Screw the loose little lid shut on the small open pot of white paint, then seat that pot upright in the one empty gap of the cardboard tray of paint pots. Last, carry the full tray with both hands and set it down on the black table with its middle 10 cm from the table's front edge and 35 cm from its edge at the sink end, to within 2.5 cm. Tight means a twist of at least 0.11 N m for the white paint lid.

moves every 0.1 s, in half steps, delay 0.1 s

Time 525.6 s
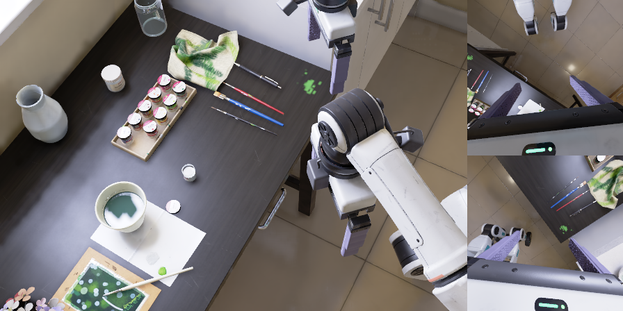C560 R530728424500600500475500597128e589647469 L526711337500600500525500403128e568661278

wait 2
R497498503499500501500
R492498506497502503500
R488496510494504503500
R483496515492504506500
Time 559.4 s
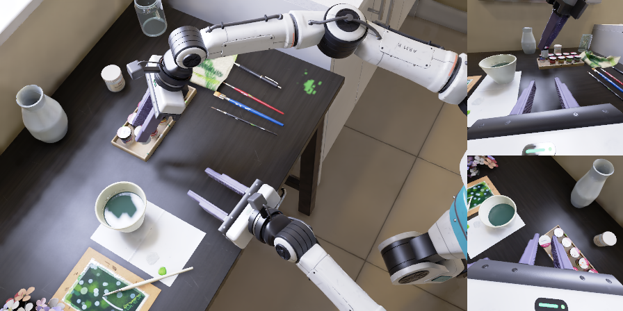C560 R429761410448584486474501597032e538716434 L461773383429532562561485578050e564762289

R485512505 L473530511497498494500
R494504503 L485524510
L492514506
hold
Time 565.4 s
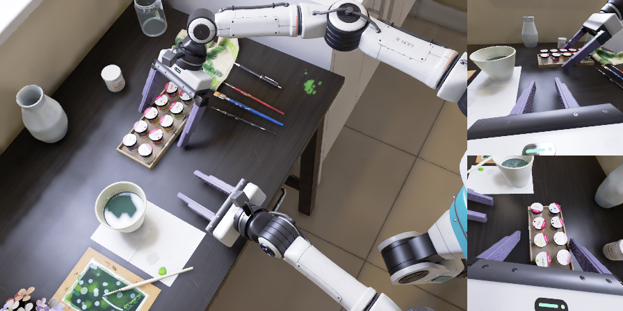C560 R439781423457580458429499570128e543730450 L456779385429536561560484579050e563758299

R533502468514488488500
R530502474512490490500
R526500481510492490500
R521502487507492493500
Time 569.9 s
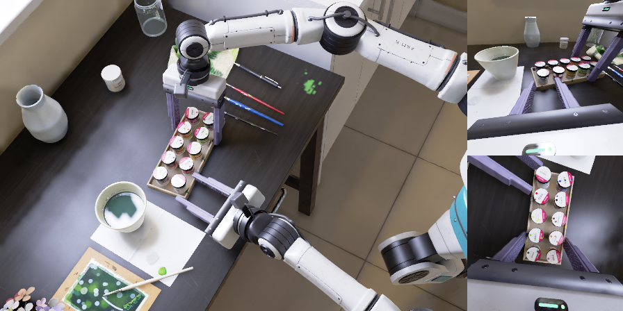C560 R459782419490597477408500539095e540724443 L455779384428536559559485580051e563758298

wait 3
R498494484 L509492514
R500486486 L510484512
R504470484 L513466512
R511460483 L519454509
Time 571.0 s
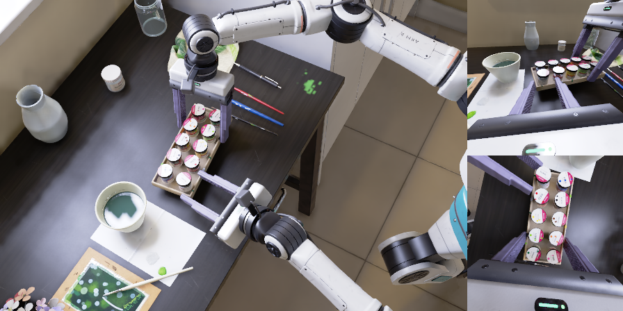C560 R465775416490597477409500541095e544721449 L460772381430537561560485579051e563757290

R557496463497508500500e532494539 L558492491503514503500
R557496463497508500500e532498536 L558494491503514500500
R554496463497508500500e525504529 L558494491503514500500
R553500464496508499500e523504525 L554498493503514500500
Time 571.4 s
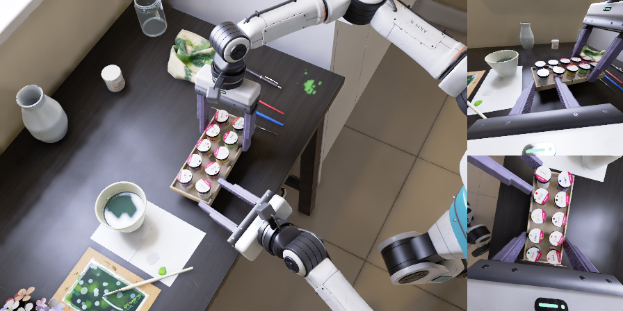C560 R478775410487597479412499547095e552720459 L471771375433537565565486575052e565761277

R541512470 L547512497503512500500
R530522476497502500500 L538522503
R515526481 L526526508
R505524486 L515524511504506501500
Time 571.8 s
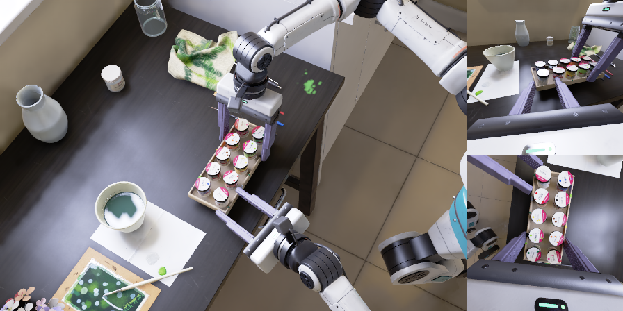C560 R487778406487597479414500551095e556721464 L479774371436537568568486572052e569765269

R501518487496500502500 L512520514
R500510489 L510512512503506500500
L504502504
L498496496
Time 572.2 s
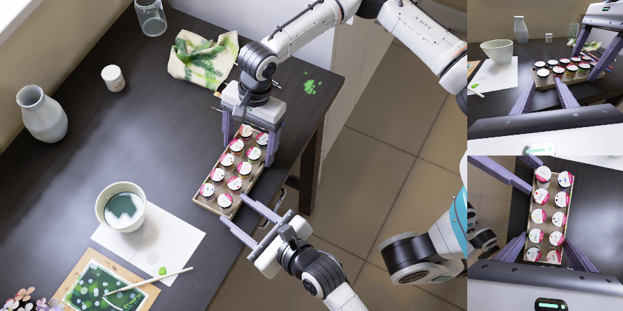C560 R489782405488597479414500551095e557723465 L480779371437536568569486571051e570768268

L502492489
L511490485
L508494488
L503498494
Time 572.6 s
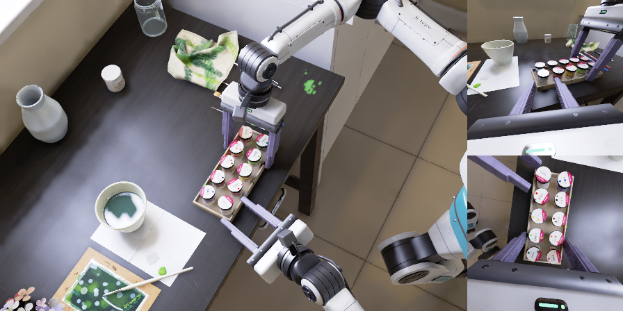C560 R489782404487597478414500551094e556723464 L481778368438536570570485570050e571767265

R499500499499502501504
hold
R499500499499500501500
R499500499499500501504
hold
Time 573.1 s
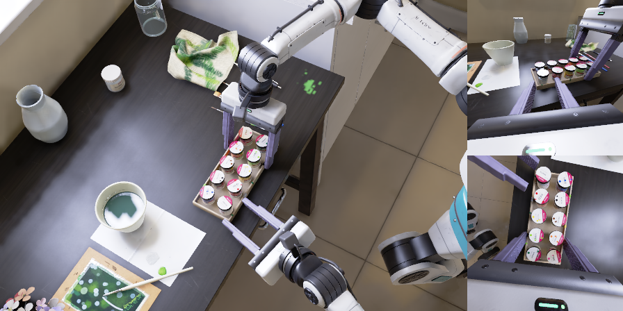C560 R488782404487597478414500551093e556723464 L482777368438536570570485570050e571767264

hold
R500500500499500501527 L512486493e502490486
L525470485
L530454474
L533444465
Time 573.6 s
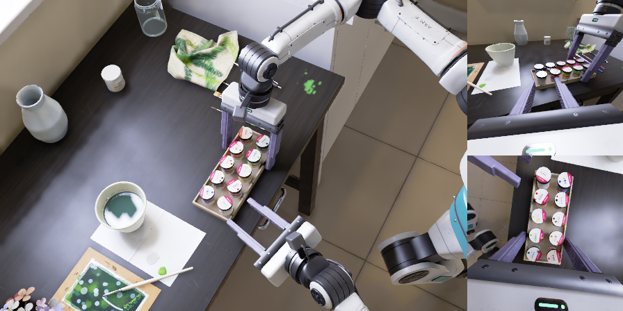C560 R488782404487597478414500551112e557723465 L485773365438536570570485570050e572765261

L528438461
R500496500 L521438463
R500480500 L516448466
R500460500 L512456470
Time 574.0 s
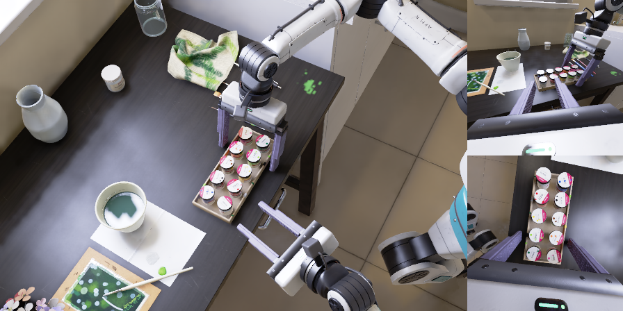C560 R488782404487596477414500551120e557723465 L491759357438536570570485570050e574760253

R499442501 L509466478
R502430504 L507474484
R504426507 L504488493
R507430510e501474493
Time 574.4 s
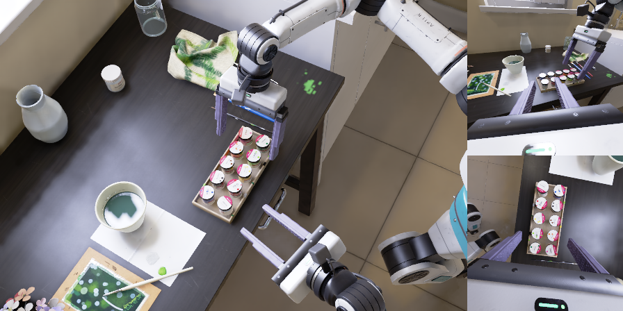C560 R489768404486596477414500551120e557720464 L493753352438536570570485570050e576756249

R507438510e505472494
R506450508
R504462507
R503472506
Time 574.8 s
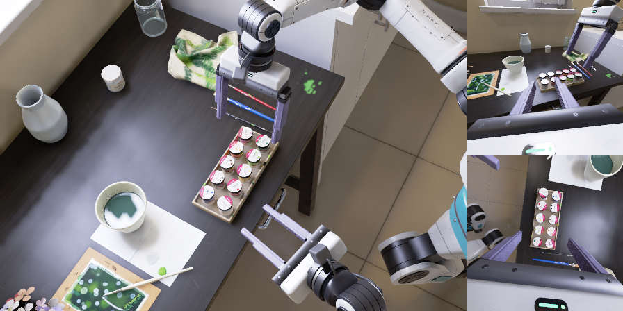C560 R490755406486596477414500551120e558715463 L493753352438536570570485569050e576756248

R502486504
hold
hold
R500500500
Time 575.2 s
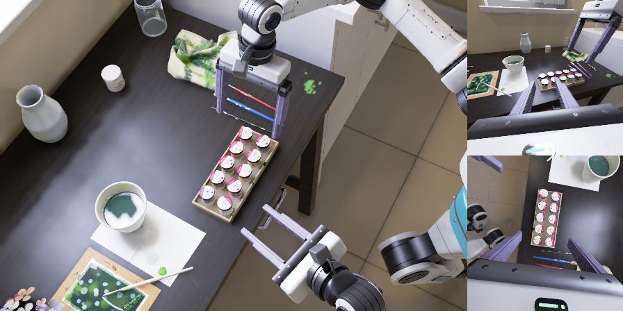C560 R490752407486596477414500551120e558714462 L493753352438536570570485569050e576756248

hold
hold
hold
hold
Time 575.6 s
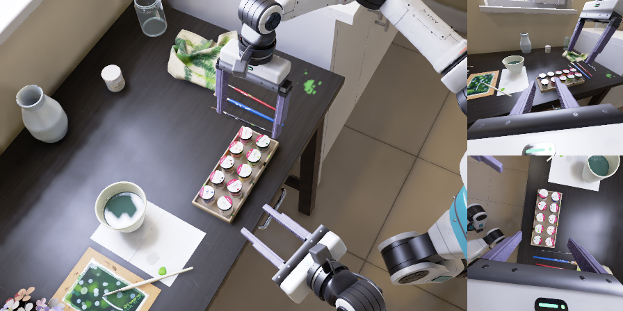C560 R490752407486596477414500551120e558714462 L493753352438536570570485569050e576756248

hold
hold
hold
hold
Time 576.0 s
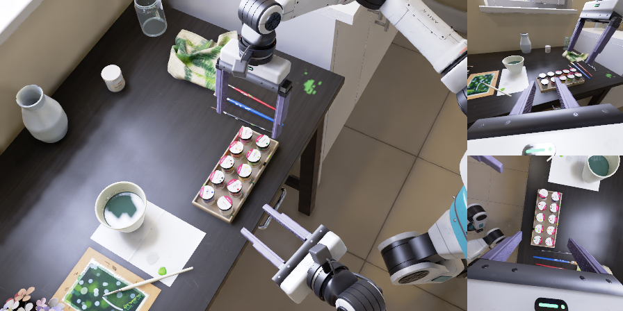C560 R490752407486596477414500551120e558714462 L493753352438536570570485569050e576756248

done
